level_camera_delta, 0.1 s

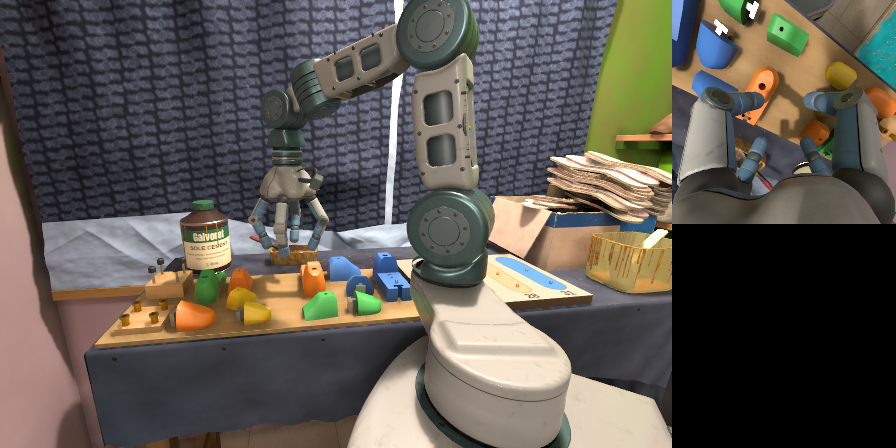R -96 201 616, 0 100 -1, -100 0 7, 76, tips 0 -47 157, 48 0 157, 0 47 157, -47 0 157. Base. Camera 324, 0 25 97, 100 -1 0

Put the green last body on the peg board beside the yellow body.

R447500501501519500500t500500500i500500500m500500500r500500500 B500500500
